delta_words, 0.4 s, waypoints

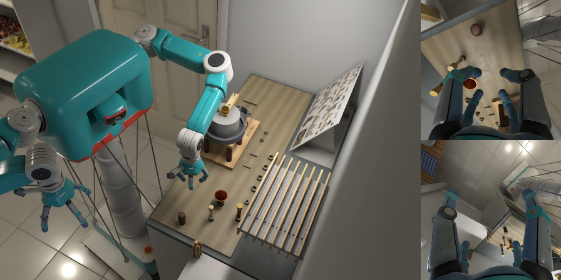R -383 907 525, 0 100 0, 61 0 79, 126, tips 0 -73 123, 72 0 123, 0 72 123, -72 0 123. L -53 1107 766, 1 100 1, -100 1 5, 46, tips 0 30 123, 30 0 123, 0 -30 123, -30 0 123. Base. Camera 1279, 1 76 65, 100 -1 0

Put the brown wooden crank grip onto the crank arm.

R right 0 L left 40 down 73 near 87 tipnear 1 ccw 20 open 1t500500500i500500500m500500500r501500500 B500500500
